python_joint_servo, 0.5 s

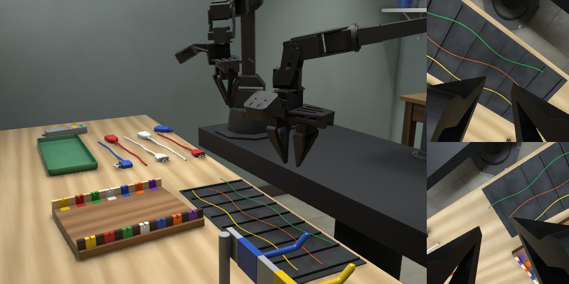R joints 48 9 87 4 85 67, 319 -166 213, -6 3 -100, 34 94 0, 33. L joints 52 23 79 2 78 69, 339 95 149, -3 -3 -100, -29 96 -2, 26. Camera 852 727 420, -46 -84 -28, -87 49 -1
right.servo_j([0.831, 0.155, 1.519, 0.066, 1.490, 1.169])
right.gripper.move(0.033)
left.servo_j([0.915, 0.401, 1.371, 0.039, 1.363, 1.196])
left.gripper.move(0.026)

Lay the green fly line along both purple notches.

right.servo_j([0.808, 0.177, 1.641, 0.126, 1.309, 1.465])
right.gripper.move(0.024)
left.servo_j([0.887, 0.360, 1.526, 0.093, 1.216, 1.491])
left.gripper.move(0.024)
